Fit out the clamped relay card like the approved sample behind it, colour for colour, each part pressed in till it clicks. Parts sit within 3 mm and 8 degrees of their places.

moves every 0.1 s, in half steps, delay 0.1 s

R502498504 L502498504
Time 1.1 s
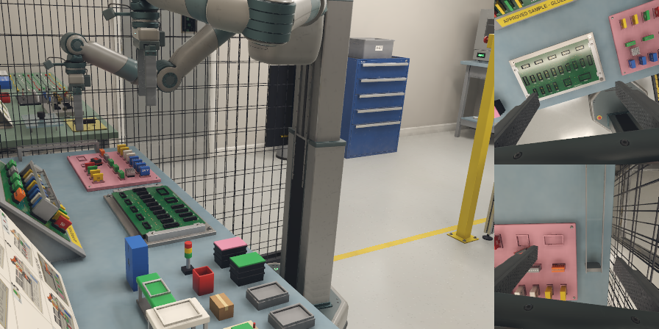C518 R359600648500600500467500594128e426561693 L438558549500600500467500594128e512504508

B501502503
B502508512
L502498501 B505517525
R504498495 B507526538
B509534550
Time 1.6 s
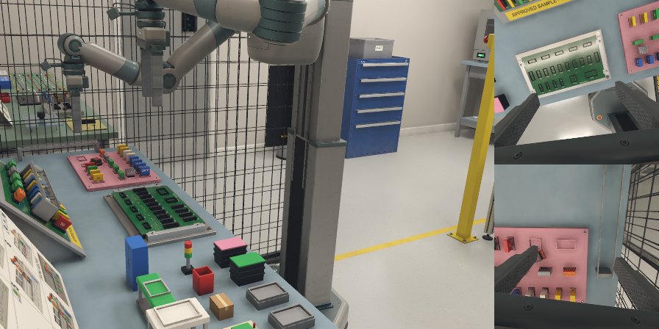C518 R361600636500600499463501593128e426561686 L444557541500600499462501593128e517504504

B510540560
B511546569
B512550575
B512553579
B512554581
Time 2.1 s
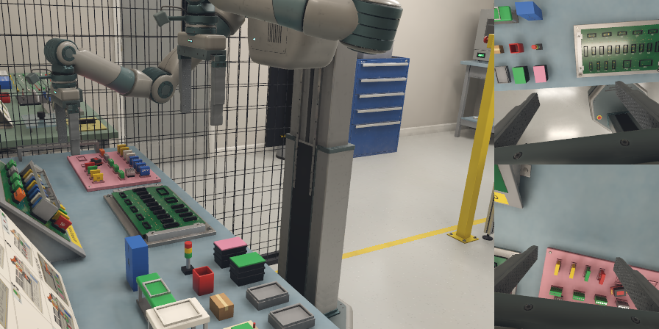C518 R378600571500600500442500581128e429561639 L481558498500600500442500581128e558504482

B512554581
B512552578
B512549573
B511545567
B510538558
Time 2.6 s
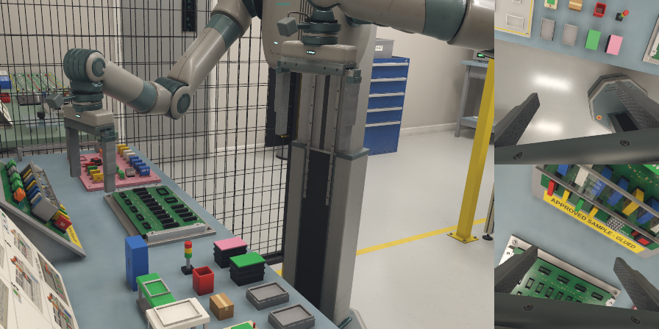C518 R417600504500600501422499562128e447561583 L537558462500600501422500562128e615504468

B508531548
B506523536
B504515523
B502506510
hold
